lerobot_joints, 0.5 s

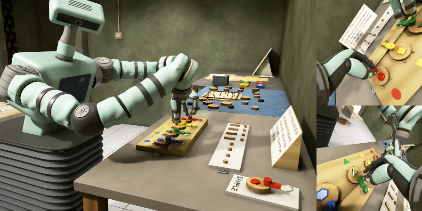R joints 89 30 -28 71 134 -124 -11, 598 -38 868, 0 0 -100, -31 95 0, 4, tips 13 31 104, 20 48 106, 5 48 105. L joints 92 61 -56 113 89 -98 92, 597 128 851, -1 1 -100, -99 16 1, 3, tips 13 -31 104, 20 -48 105, 5 -45 104. Torso joints 91. Base. Camera 852 -848 1118, -36 91 -23, 93 37 1
{"right_j1.pos": 88.9, "right_j2.pos": 30.4, "right_j3.pos": -27.8, "right_j4.pos": 71.0, "right_j5.pos": 133.9, "right_j6.pos": -124.2, "right_j7.pos": -10.5, "right_grip.pos": 5, "right_thumb_x.pos": 12.7, "right_thumb_y.pos": 31.1, "right_thumb_z.pos": 104.2, "right_index_x.pos": 19.9, "right_index_y.pos": 47.6, "right_index_z.pos": 105.7, "right_middle_x.pos": 5.2, "right_middle_y.pos": 47.7, "right_middle_z.pos": 105.0, "left_j1.pos": 91.6, "left_j2.pos": 61.4, "left_j3.pos": -55.8, "left_j4.pos": 113.0, "left_j5.pos": 89.0, "left_j6.pos": -98.4, "left_j7.pos": 91.9, "left_grip.pos": 4, "left_thumb_x.pos": 12.5, "left_thumb_y.pos": -31.0, "left_thumb_z.pos": 104.3, "left_index_x.pos": 19.7, "left_index_y.pos": -48.4, "left_index_z.pos": 105.4, "left_middle_x.pos": 5.3, "left_middle_y.pos": -45.4, "left_middle_z.pos": 103.9, "t1.pos": 91.4, "forward.pos": 0.0, "left.pos": 0.0, "turn_left.pos": 0.0}

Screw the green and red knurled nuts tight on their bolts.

{"right_j1.pos": 89.0, "right_j2.pos": 30.4, "right_j3.pos": -27.9, "right_j4.pos": 70.8, "right_j5.pos": 133.9, "right_j6.pos": -124.2, "right_j7.pos": -10.5, "right_grip.pos": 5, "right_thumb_x.pos": 13.0, "right_thumb_y.pos": 31.2, "right_thumb_z.pos": 103.8, "right_index_x.pos": 20.2, "right_index_y.pos": 47.6, "right_index_z.pos": 104.9, "right_middle_x.pos": 5.2, "right_middle_y.pos": 48.2, "right_middle_z.pos": 105.7, "left_j1.pos": 82.8, "left_j2.pos": 58.7, "left_j3.pos": -42.4, "left_j4.pos": 94.1, "left_j5.pos": 121.1, "left_j6.pos": -86.5, "left_j7.pos": 1.9, "left_grip.pos": 6, "left_thumb_x.pos": 13.0, "left_thumb_y.pos": -31.2, "left_thumb_z.pos": 104.3, "left_index_x.pos": 20.6, "left_index_y.pos": -47.4, "left_index_z.pos": 105.4, "left_middle_x.pos": 5.1, "left_middle_y.pos": -50.1, "left_middle_z.pos": 106.5, "t1.pos": 91.0, "forward.pos": 0.1, "left.pos": -0.1, "turn_left.pos": 0.0}
